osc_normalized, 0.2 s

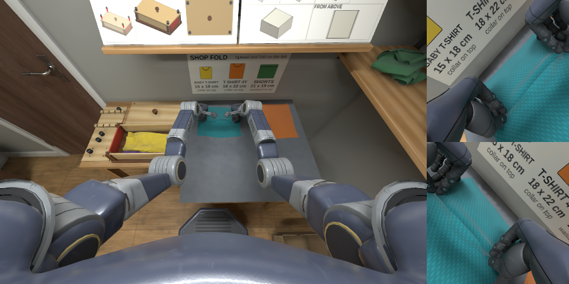R 659 -121 14, 0 0 -100, 96 27 0, 0, tips 15 31 124, 21 44 124, 7 44 124, -13 47 122, -28 49 109. L 663 53 14, 2 -1 -100, -96 28 -2, 0, tips 15 -33 123, 21 -45 124, 6 -43 123, -13 -47 122, -27 -49 109. Base. Head 0 60. Camera 100 0 724, 50 0 -87, 0 -100 0

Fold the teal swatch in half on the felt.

[0.001, -0.002, 0.018, 0.000, 0.000, 0.000, 1.00, 0.000, 0.000, 0.000, 0.000, 0.000, 0.000, 0.000, 0.000, 0.000, 0.000, 0.000, 0.000, 0.000, 0.000, 0.000, 0.000, -0.004, 0.021, 0.000, 0.000, 0.000, 1.00, 0.000, 0.000, 0.000, 0.000, 0.000, 0.000, 0.000, 0.000, 0.000, 0.000, 0.000, 0.000, 0.000, 0.000, 0.000, 0.000, 0.000, 0.000, 0.000, 0.000]
